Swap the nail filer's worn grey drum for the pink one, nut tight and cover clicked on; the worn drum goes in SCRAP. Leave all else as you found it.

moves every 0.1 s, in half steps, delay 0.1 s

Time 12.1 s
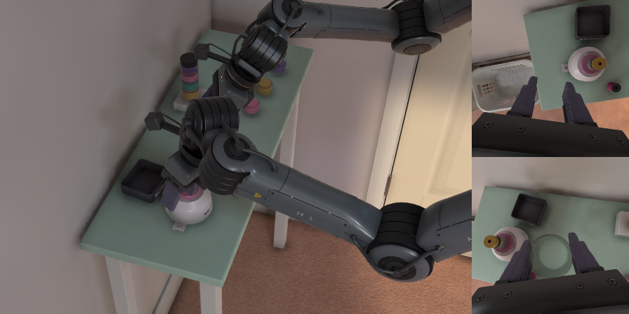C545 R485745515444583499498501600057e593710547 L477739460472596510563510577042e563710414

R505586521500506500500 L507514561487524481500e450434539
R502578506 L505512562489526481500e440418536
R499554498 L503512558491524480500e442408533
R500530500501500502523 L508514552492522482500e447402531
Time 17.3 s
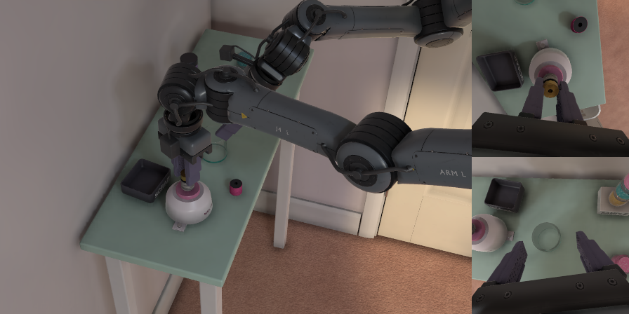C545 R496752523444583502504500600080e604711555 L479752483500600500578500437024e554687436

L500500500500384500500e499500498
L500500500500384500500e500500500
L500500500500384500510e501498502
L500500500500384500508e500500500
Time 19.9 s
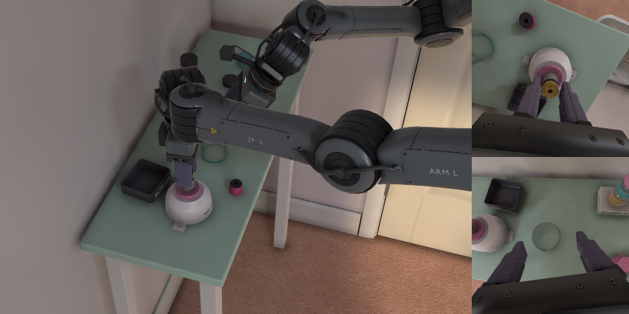C545 R495752523444583502504500600080e604711555 L479752483499600500472500404032e544679429

L501498502500614500500e495484504
L500500500500614500500e501506497
L502502499500614500500e501504497
L500500500500614500500e500498500
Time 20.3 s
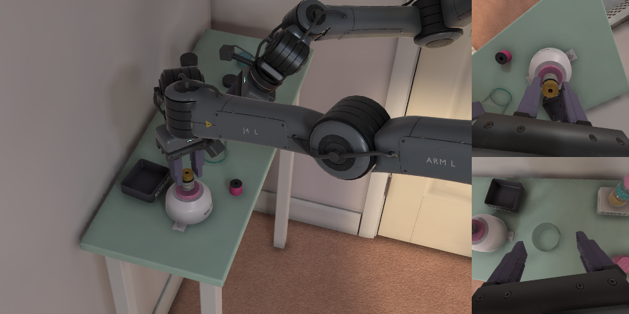C545 R496752523444583502504500600080e604711555 L479752483500600500408500460032e543674430

L498498501500616500500e500500500
L500500500500616500500e501502502
L502500499500614500500e500500500
L500500500500614500500e501504497
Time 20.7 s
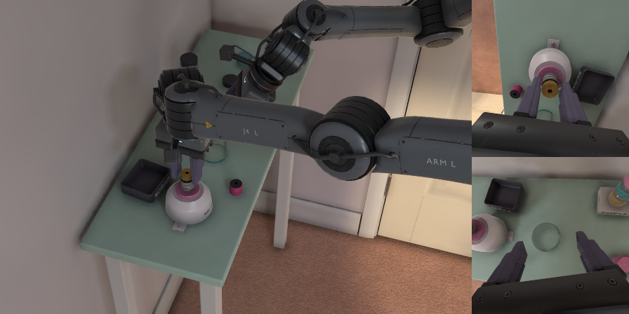C545 R496752523444583502504500600080e604711555 L479752483500600500411500546032e542674430

L498500501500614500500e502504499
L500502500500614500500
L500500500500616500500e498496501
L498498501501616502500e501508497
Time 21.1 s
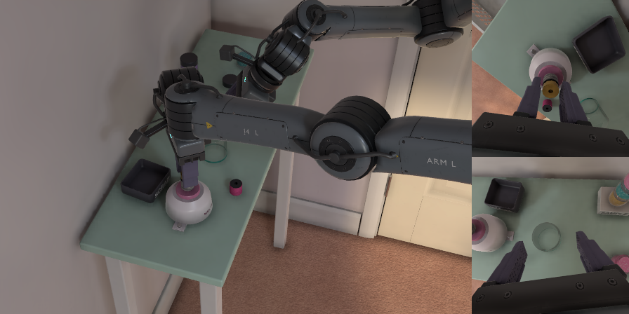C545 R496752523444583502504500600080e604711555 L479752483500600500479500598032e542673430

L500500500500614500500e501500502
L500500500500614500500e500500500
L501500502500608500468
L500502500500574500500
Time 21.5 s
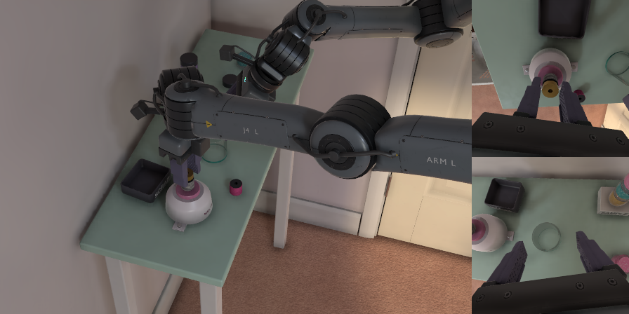C545 R495752523444583502504500600080e604711555 L479752483500600500562500578032e542674430

L500498500500536500500
L499500498500512500500
L500500500500494500500
L500500500500450500500e506522494
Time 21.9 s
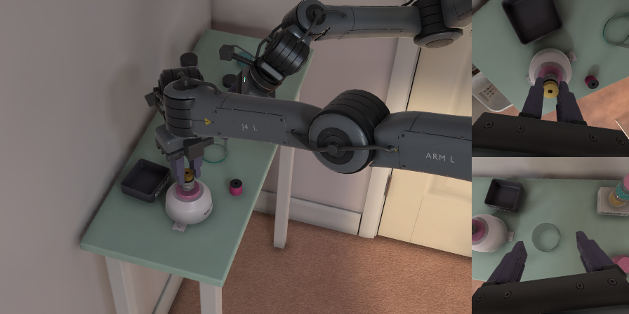C545 R495752523444583502504500600080e604711555 L479752483500600500586500551024e542672430

L500500500500406500500
L500500500500388500500
L500500500500384500500
L500500500500384500500
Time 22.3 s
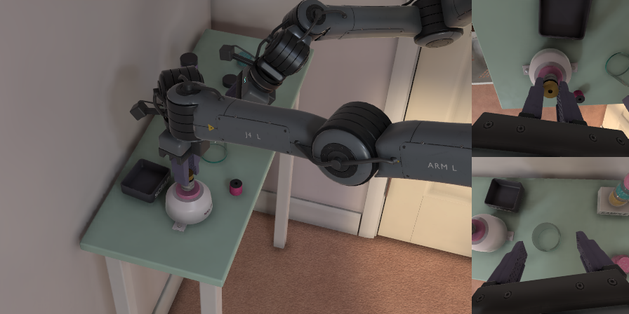C545 R496752523444583502504500600080e604711555 L479752483500600500543500591024e544677429

L500500500500384500500
L500500500500384500500
L500500500500386500500
L500500500500384500500
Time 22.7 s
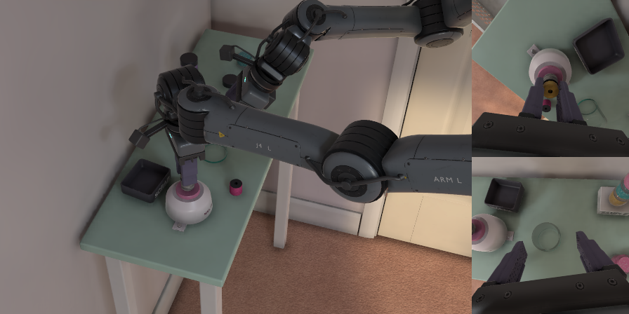C545 R496752523444583502504500600080e604711555 L479752483500600500456500590024e548686429

L500500500500384500500
L501500502500384500500
L501500502500386500500
L501500502500386500500
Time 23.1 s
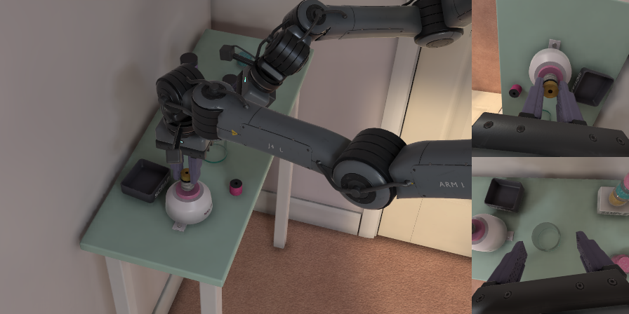C545 R496752523444583502504500600080e604711555 L479752483500600500402500521024e553690430

L500500500500386500500
L500500500500384500500e504482524
L498500501500384500500
L498500501500384500500e498486511
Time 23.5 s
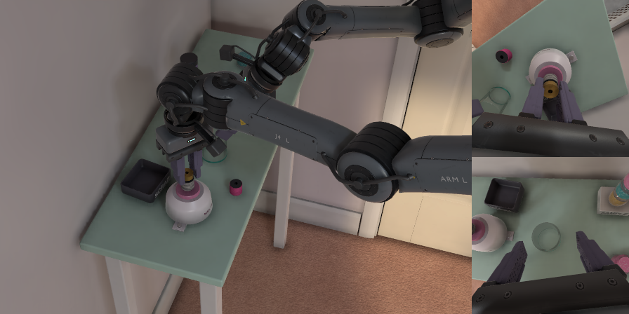C545 R496752523444583502504500600080e605711555 L479752483500600500422500438024e554689434

L498500501500386500500e499502498
L498500501500386500500e499502498
L498500501500384500500e500498500
L498500501500384500500e500498500
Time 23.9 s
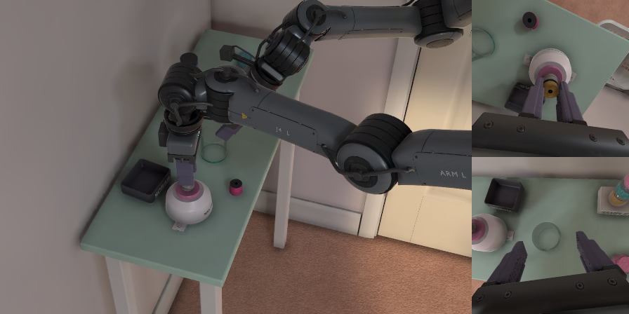C545 R496752523444583502504500600080e604711555 L480752483500600500500500400024e554688435

L498498501500386500500e500498500
L500498500500386500500e500500500
L499498498500384500500e500500500
L499498498500384500500e500498500
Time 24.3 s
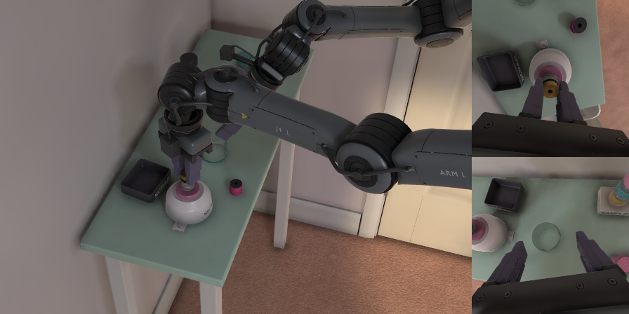C545 R496752523444583502504500600080e604711555 L479752483500600500577500437024e554687436

L499498498500384500500e500498500
L500498500500384500500e500502500
L500498500500384500510e499504498
L499498498500384500508e499502498
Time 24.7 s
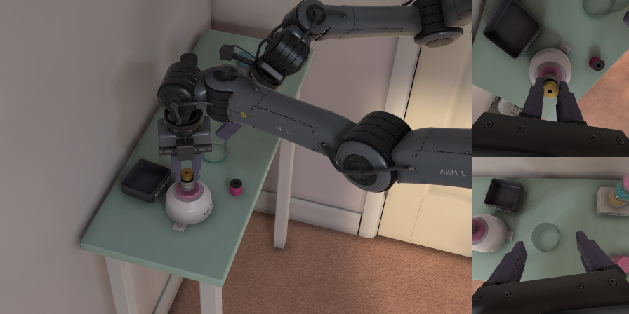C545 R495752523444583502504500600080e605711555 L479752483500600500598500521024e554687436

L499498498500392500500e500500500
L500498500500434500500
L500500500500478500500
hold
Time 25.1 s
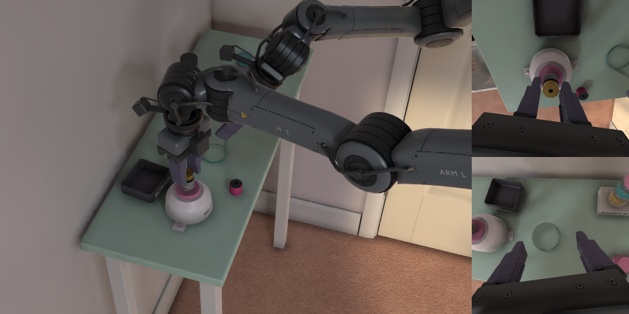C545 R496752523444583502504500600080e604711555 L479751483500600500559500581032e554687436

hold
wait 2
L500500500500548500500
L500500500500598500500
L502502499500614500500
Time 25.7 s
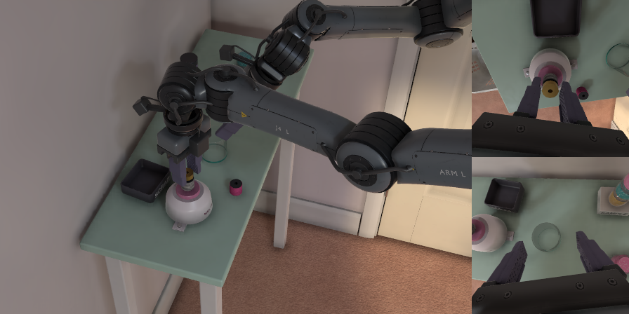C545 R495752523444583502504500600080e604711555 L479751483500600500570500572032e554688435

L500500500500614500500
L500500500500612500500
L500500500502614499500
L500500500502614499500e485492486
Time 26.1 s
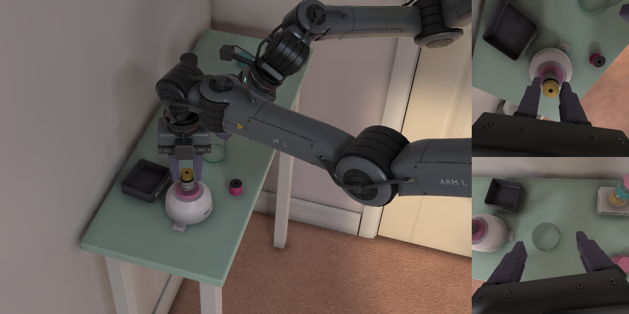C545 R495752523444583502504500600080e604711555 L479751483500600500600500492032e553691432

L500500500500614500500
L500500500500614500500
L501500502500614500500
L500498500500612500500e471460497
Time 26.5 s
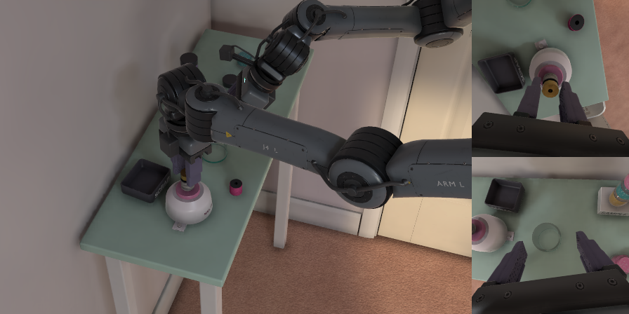C545 R495752523444583502504500600080e604711555 L479752483500600500557500418032e550688429

R500500500 L500500500499612498500
L499500498499614498500
L500500500500614500500
L500498500500614500500
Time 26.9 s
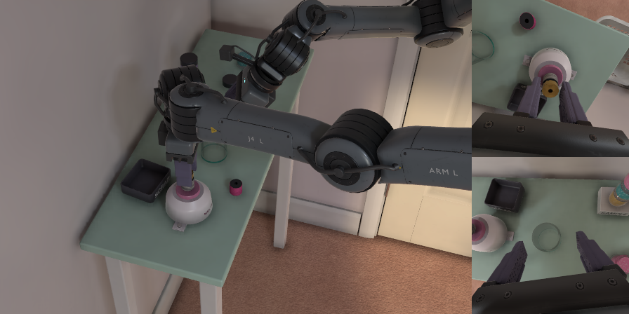C545 R495752523444583502504500600080e605711555 L479752483500600500472500404032e544678429

L500498500499614498500e495484504
L501500502499614498500e500498500
L503502501500614500500e500500500
L500500500500614500500e499498498
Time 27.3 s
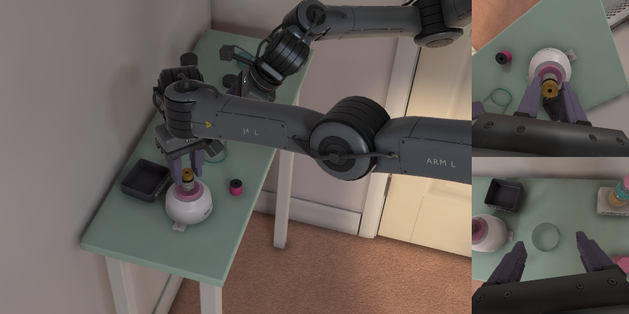C545 R496752523444583502504500600080e605711555 L479752483500600500408500460032e543674430

L497500499500614500500e499500498
L500500500500614500500e500498500
L500500500500614500500e500500500
L500500500500614500500e501506497
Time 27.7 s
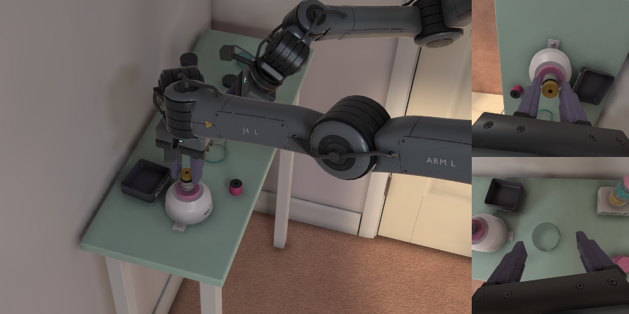C545 R496752523444583502504500600080e605711555 L479752483500600500411500546032e542674430

L500500500500614500500e500502500
L500500500500614500500e500498500
L501500502500614500500e500500500
L501500502500614500500e500498500
